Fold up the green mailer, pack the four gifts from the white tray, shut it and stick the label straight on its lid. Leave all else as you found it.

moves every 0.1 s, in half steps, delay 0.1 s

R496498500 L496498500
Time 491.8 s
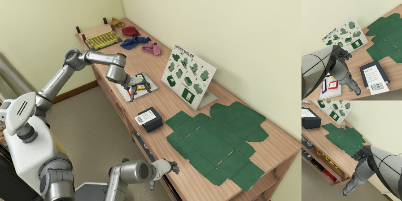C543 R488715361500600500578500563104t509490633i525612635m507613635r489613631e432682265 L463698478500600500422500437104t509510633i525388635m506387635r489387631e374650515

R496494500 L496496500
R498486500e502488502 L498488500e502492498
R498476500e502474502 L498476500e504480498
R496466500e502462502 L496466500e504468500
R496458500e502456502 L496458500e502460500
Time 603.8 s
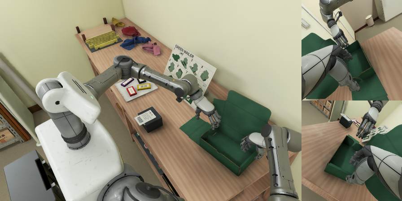C543 R591725389500600500445500583041t514522634i525580635m507580635r489581631e567673294 L546718436505600495430507571086t510501634i524400636m506398636r489399631e442650482

R448500571497492498500t499496500i500504500m500504500r500503500 L446520564492500494500t500498500i500504500m500505500r500505500
R457512560498494499500t499494500i500505500m500505500r500505500e498504559 L447520563492500494500t500498500i500504500m500505500r500505500
R471530538500496500500t499492500i500508500m500508500r500508500e493512542 L452520559493500492500t500498500i500504500m500505500r500505500
R485544519 L459520554492500491500t501496500i500504500m500505500r500505500
R492558507 L471526548485502486500t501493500i500504500m500505500r500504500
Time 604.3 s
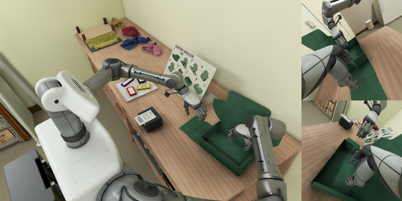C543 R581729404501600499441502580058t512514634i525588635m507588635r489589631e565676305 L533723453512599488431517571073t511495634i524406636m506405636r489407631e426656486

R497562500 L482528544481504483500t501491500i500504500m500505500r500504500
R498564499 L488532541477504480500t501492500i500504500m500505500r500504500
R498562499 L491532538477504480500t500497500i500504500m500505500r500505500
R497556498 L492534537476504479500t501497500i500505500m500505500r500504500
R498548496 L493532535476504479500t501497500i500505500m500506500r500505500e522560471
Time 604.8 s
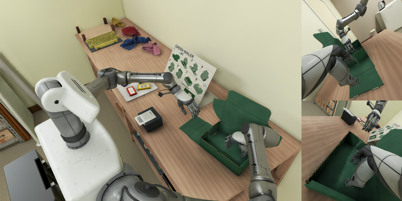C543 R580745405500600499441501580062t512512634i525590635m507590635r489590631e561684308 L530731464527591470438541567057t513486634i524412636m506413636r489413631e420673481

R500538497 L494532534477504480500i500505500r500504500
R500528497 L495528529483504482500t501496500i500504500
R501530496 L498522519489502489500i500502500
R501532496m499502501 L503512510494502495500t501487498i500507499m500505499
Ri499502501 Lt500498500i500501500m500501500
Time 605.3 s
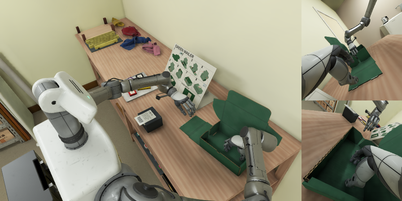C543 R580750405501600500441500580061t512511634i525589635m507588634r489590631e560685310 L528737470539580455448560561047t513481634i524418636m506418636r489418631e427682475

Rt500501500 L504502501500500500500
Rm499503502 Lm500498500
Ri499503501 L502500501
Rt500502500m500503502
Rm500504502
Ri499504501 L504500501
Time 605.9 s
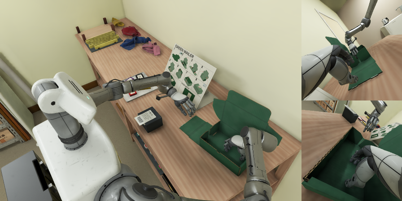C543 R580750405500600500440500580061t512511634i525588635m506589635r489590631e560685310 L529737470540580454449561561044t514479634i524419636m506419635r489418631e427683475

Rm500504502 L507500500
Ri498504501m500504502
Rt500502501m500505502 L503500500
Ri498504501
Ri498505501
Ri498505500 L503510500
